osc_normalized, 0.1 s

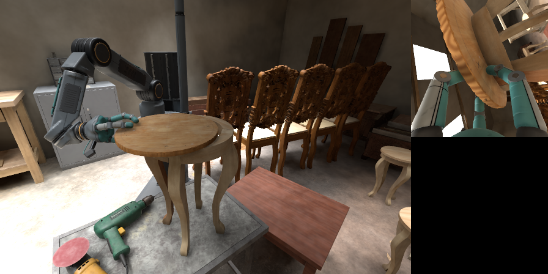R 569 178 1057, -9 99 14, -87 -1 -49, 28, tips 0 -20 147, 20 11 147, -19 11 147. Camera 1086 510 1279, -89 -17 -41, -18 98 0

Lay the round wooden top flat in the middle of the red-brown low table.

[0.001, -0.001, 0.005, 0.000, 0.000, 0.000, 0.71, 0.000, 0.010, 0.000, 0.022, 0.010, 0.002, 0.009, -0.004, 0.000]
